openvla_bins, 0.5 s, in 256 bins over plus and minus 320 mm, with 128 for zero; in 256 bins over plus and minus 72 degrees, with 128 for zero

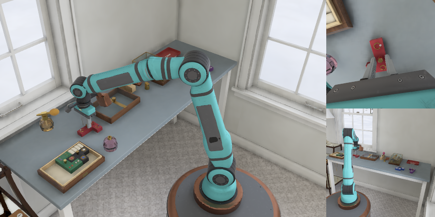R -386 79 1772, -2 79 61, -77 -39 49, 26. Base. Camera 1956, 2 -79 -61

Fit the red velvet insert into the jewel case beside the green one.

128 128 128 128 128 128 0 128 128 128
